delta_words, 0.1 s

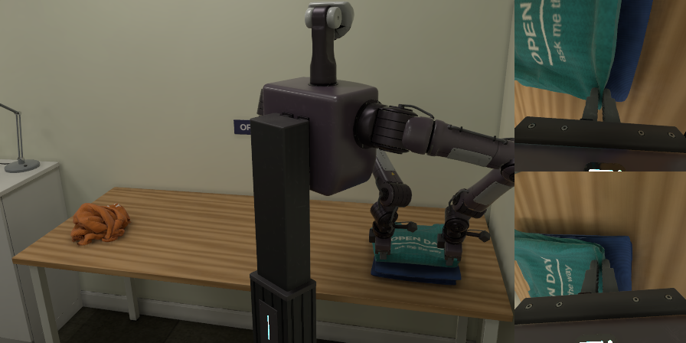R 579 859 1489, 11 90 41, -23 43 -87, 6. L 379 858 1541, 11 90 41, -23 43 -87, 6. Base. Camera 938, -2 33 94, 100 5 0

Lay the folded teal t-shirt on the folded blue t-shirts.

R left 1 down 2 near 1 tipaway 0 close 2 L left 1 down 2 near 1 tipaway 0 close 2 B500500500
